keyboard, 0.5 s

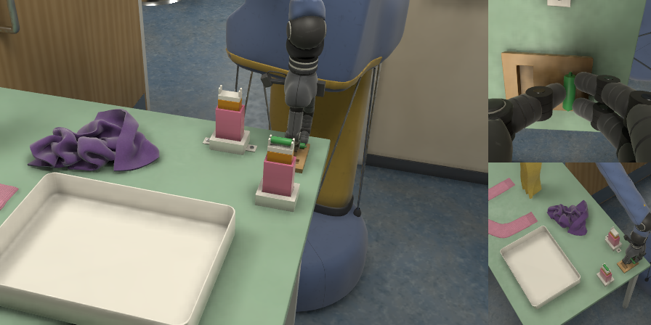R 133 769 1128, 0 100 0, 25 0 97, 7, tips 0 -15 176, 15 14 178, -15 14 178. Camera 803, 1 60 80, 100 -2 0

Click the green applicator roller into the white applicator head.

> r19 x7 thumb 0 -3 2 index 0 2 1 middle 0 2 1
